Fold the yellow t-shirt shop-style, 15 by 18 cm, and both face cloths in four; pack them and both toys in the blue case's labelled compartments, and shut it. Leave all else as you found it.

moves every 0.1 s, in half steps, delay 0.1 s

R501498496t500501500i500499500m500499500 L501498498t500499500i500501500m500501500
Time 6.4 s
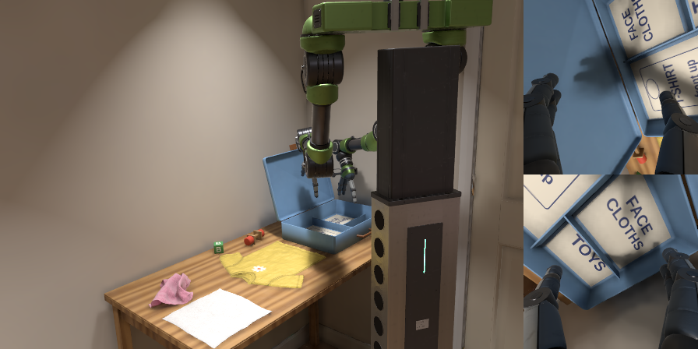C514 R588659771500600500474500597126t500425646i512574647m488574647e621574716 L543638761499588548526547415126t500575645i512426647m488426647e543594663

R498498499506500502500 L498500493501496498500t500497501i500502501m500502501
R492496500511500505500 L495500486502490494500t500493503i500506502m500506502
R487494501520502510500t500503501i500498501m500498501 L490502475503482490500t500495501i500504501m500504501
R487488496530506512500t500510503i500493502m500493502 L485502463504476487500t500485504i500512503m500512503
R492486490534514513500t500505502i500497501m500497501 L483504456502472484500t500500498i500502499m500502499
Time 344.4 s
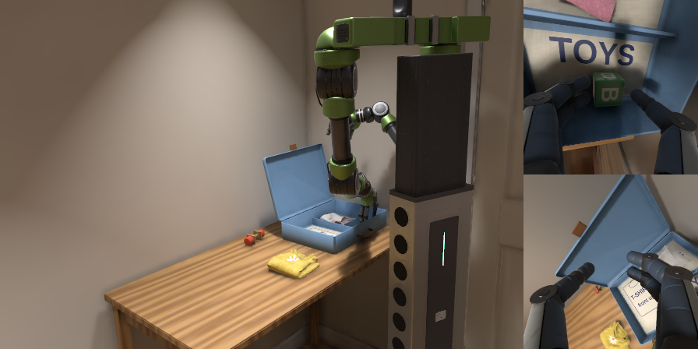C514 R572584763444564552582554521042t500470646i512529647m488529647e652611679 L610678753512597520567477571052t500535645i512466646m488466646e563608649

L427406465503494503500
L408424456503494505500
L399442452503494505500
L395460451501494504500
L396470449
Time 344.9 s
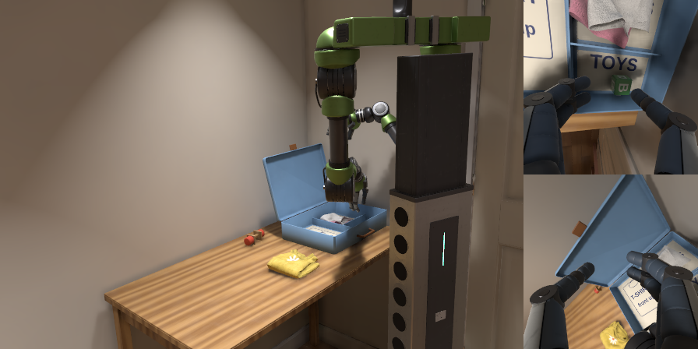C514 R572584763444564552582554521042t500470646i512529647m488529647e652611679 L592660745508597523565477573052t500535645i512466646m488466646e557611634

L393478450499496504500
L392480449499496504500
L388482446499494504500
L386484446
L385486443499494504500
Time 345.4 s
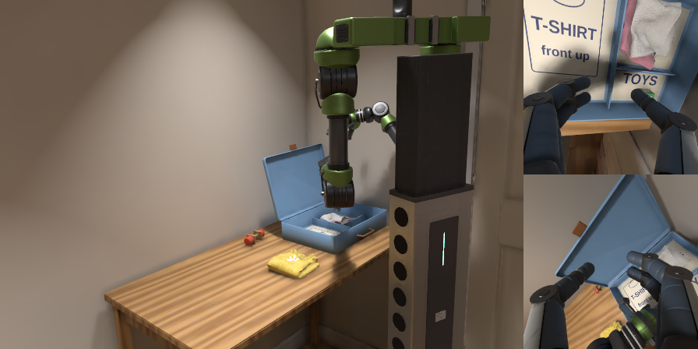C514 R572584763444564552582554521042t500470646i512529647m488529647e652611679 L569656735506597523562479575052t500535645i512466646m488466646e556611621

L385488443
L385490443499494504500
L385492443
L385494443499494504500
L387496444
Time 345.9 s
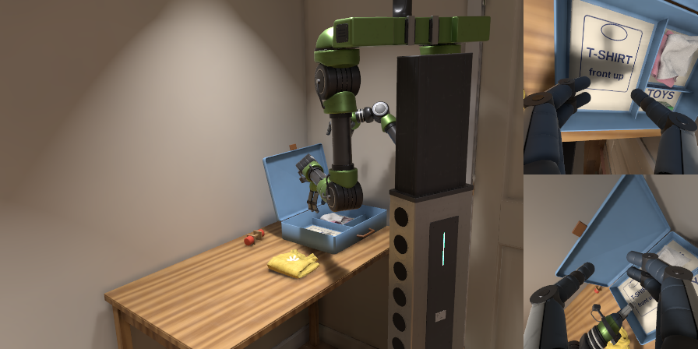C514 R572584763444564552582554521042t500470646i512529647m488529647e652611679 L544653723504597523560479577052t500535645i512466646m488466646e560610615

L389498443496496505500
L389500443496496505500
L389500443496496505500
L389500443498496506500
L390502441496496505500
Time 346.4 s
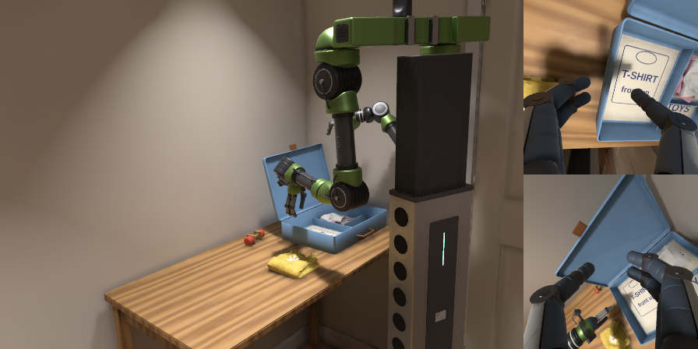C514 R572584763444564552582554521042t500470646i512529647m488529647e652611679 L519653710501598522558482579052t500535645i512466646m488466646e563611618

L392504439496496505500
L392504439
L392504439496496505500
L390506439
L390508439496496505500
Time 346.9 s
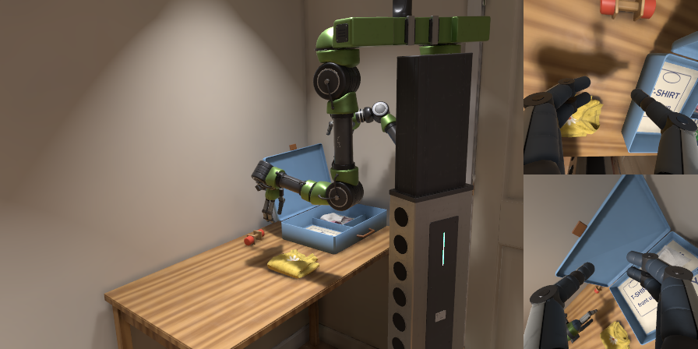C514 R572584763444564552582554521042t500470646i512529647m488529647e652611679 L495654698497598521557485581052t500535645i512466646m488466646e558611625

L390510439
L396510440496496505500
L412510449
L436508460
L465504476
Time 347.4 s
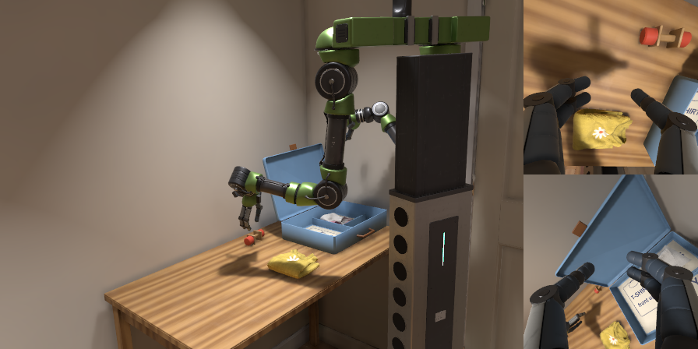C514 R572584763444564552582554521042t500470646i512529647m488529647e652611679 L473657685495598519555487582052t500535645i512466646m488466646e546611630

hold
L499498498499500502500
hold
hold
hold
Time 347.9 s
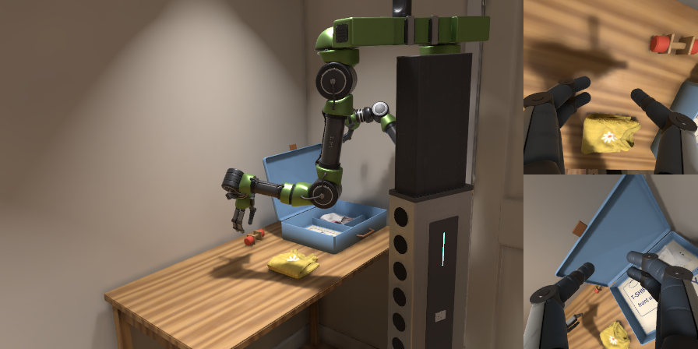C514 R572584763444564552582554521042t500470646i512529647m488529647e652611679 L470657683494598519555488582052t500535645i512466646m488466646e545611630

hold
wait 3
B500503503
B498512513
B496525526
B494538540
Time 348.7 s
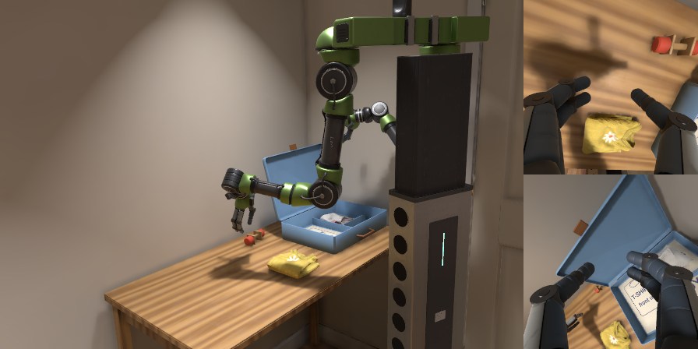C514 R568585761443564551581554522042t500470646i512529647m488529647e647611677 L467657679493598518553489584052t500535645i512466646m488466646e541611625

B493548550
L492504492 B491555557
B490558560
B490557560
B491553557
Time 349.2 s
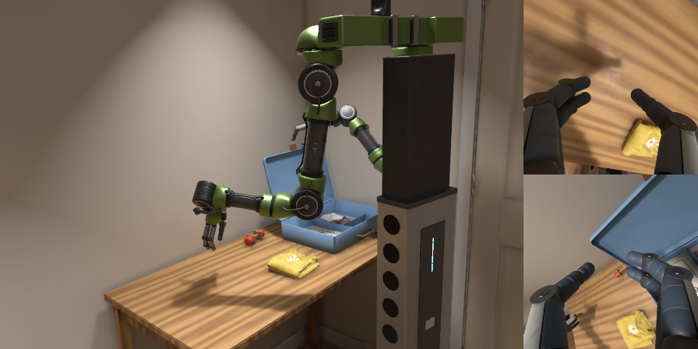C514 R521584731434565539575554538042t500470646i512529647m488529647e615611665 L439658632490598517536488592052t500535645i512466646m488466646e523611593

B492545549
B494535538
B496523524
B499510511
hold
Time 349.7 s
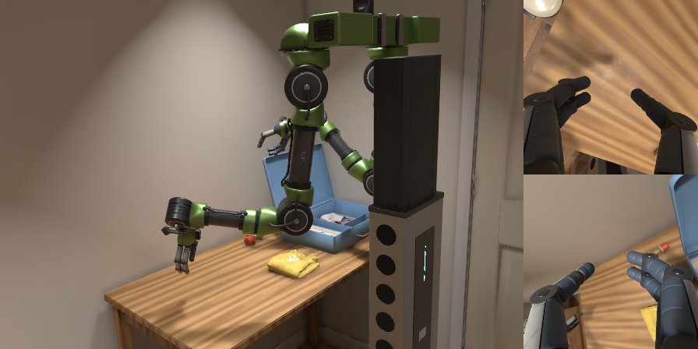C514 R493584705430564530569554548042t500470646i512529647m488529647e598611655 L425657595488598516523487597052t500535645i512466646m488466646e515611572

hold
hold
hold
hold
hold
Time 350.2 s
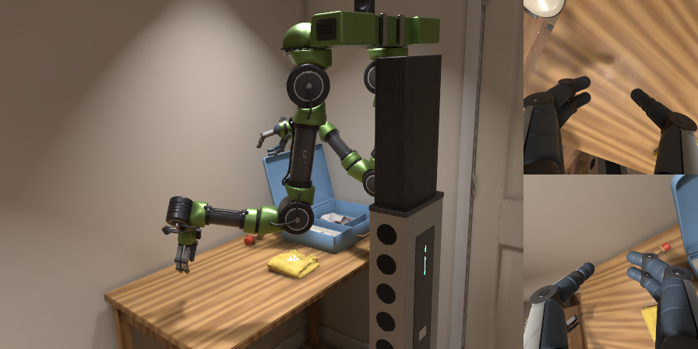C514 R494584707429564529569554548042t500470646i512529647m488529647e598611656 L426657597488598515523488597052t500535645i512466646m488466646e515611573

hold
hold
hold
hold
hold
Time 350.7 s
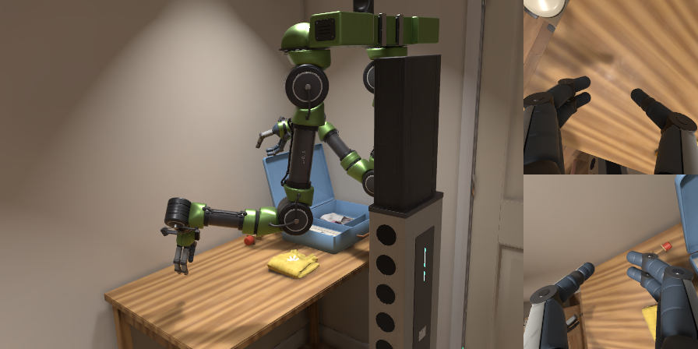C514 R493584706429564529569554548042t500470646i512529647m488529647e598611656 L426657597488598515523488597052t500535645i512466646m488466646e515611573

hold
R502494499 L502494499
R502480499e500482500 L502480499e500482500
R502462501e499464502 L502462501e498464499
R502446501e498448501 L502446501e498448499
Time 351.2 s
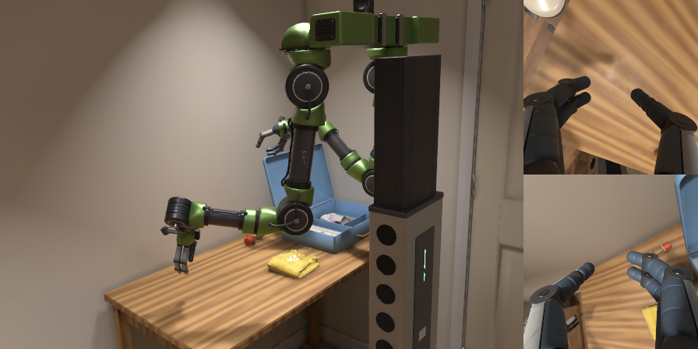C514 R493583706429564529569554548042t500470646i512529647m488529647e598609656 L426655596488598515523488597052t500535645i512466646m488466646e515608573

R504444499e498446501 L502444501e498446499
R504450499e502448499 L502450499e500448500
R502466499e502460499 L502464499e500460500
L502482499
hold
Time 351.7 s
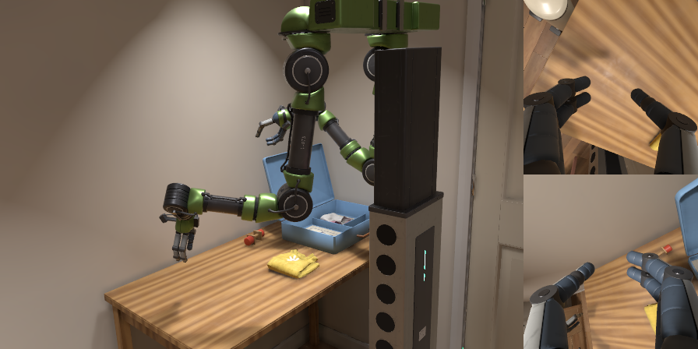C514 R493573706429564529569554548042t500470646i512529647m488529647e598599656 L426645596488598515523488597052t500535645i512466646m488466646e515599573

hold
hold
hold
R504514487502498494500t500499500i500501500m500501500
R503534474504496487500t500497500i500503500m500503500
